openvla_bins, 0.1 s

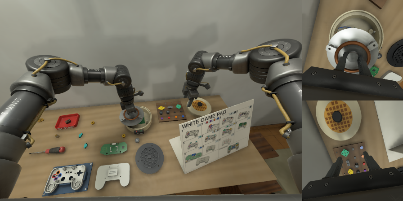R 233 2 741, 2 65 76, 12 75 -65, 64. L -124 83 713, 2 66 75, 37 70 -61, 32. Base. Camera 700, -2 -65 -76

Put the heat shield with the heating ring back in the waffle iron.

128 128 128 128 128 128 149 134 128 131 128 128 129 0 128 128 128
